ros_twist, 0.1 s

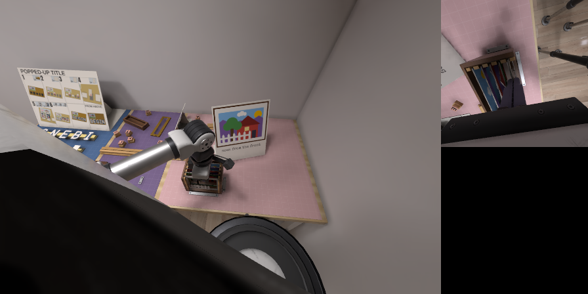R 445 210 111, -1 0 -100, -92 -39 1, 1. Base. Head 28 51. Camera 237 36 627, 55 29 -78, 47 -88 0

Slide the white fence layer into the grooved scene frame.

twist: {linear: {x: -0.003, y: 0.005, z: 0.007}, angular: {x: 0.00, y: 0.00, z: 0.00}}
gripper: {position: 0.011}
cmd_vel: {linear: {x: 0.000, y: 0.000}, angular: {z: 0.00}}
head: {pan: 0.00, tilt: 0.00}
